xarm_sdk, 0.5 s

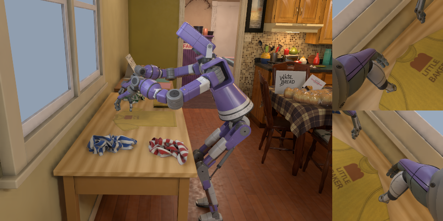R 653 -131 918, 0 0 -100, 91 41 0, 68, tips 15 5 125, 21 87 125, 4 89 126, -12 89 122. L 642 122 905, -1 0 -100, -96 29 0, 67, tips 15 -5 125, 21 -86 125, 4 -88 126, -12 -89 122. Base. Camera 407 1866 1450, -2 -95 -30, -100 1 2
right.set_servo_cartesian([653.4, -131.5, 918.2, -179.9, 0.0, 114.0])
right.set_gripper_position(600)
right.move_thumb(15.1, 5.0, 124.6)
right.move_index(20.9, 86.7, 125.4)
right.move_middle(4.1, 88.8, 125.6)
right.move_ring(-12.4, 89.1, 121.6)
left.set_servo_cartesian([642.5, 122.3, 905.2, 179.7, -0.3, -106.8])
left.set_gripper_position(590)
left.move_thumb(15.2, -5.5, 124.7)
left.move_index(20.9, -86.2, 125.4)
left.move_middle(4.1, -88.0, 125.6)
left.move_ring(-12.4, -88.9, 121.6)
base.move(0.0, 0.0, 0.0)

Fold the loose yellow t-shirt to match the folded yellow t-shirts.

right.set_servo_cartesian([672.1, -128.7, 840.3, -179.9, -0.1, 114.7])
right.set_gripper_position(369)
right.move_thumb(15.0, 16.2, 124.7)
right.move_index(20.9, 74.0, 125.6)
right.move_middle(4.1, 73.9, 125.7)
right.move_ring(-12.4, 74.3, 121.7)
left.set_servo_cartesian([673.1, 131.4, 841.1, 179.9, -0.1, -114.6])
left.set_gripper_position(343)
left.move_thumb(15.2, -19.8, 123.8)
left.move_index(20.9, -70.9, 124.5)
left.move_middle(4.1, -74.1, 124.7)
left.move_ring(-12.4, -74.2, 121.6)
base.move(-0.1, 0.0, 0.0)
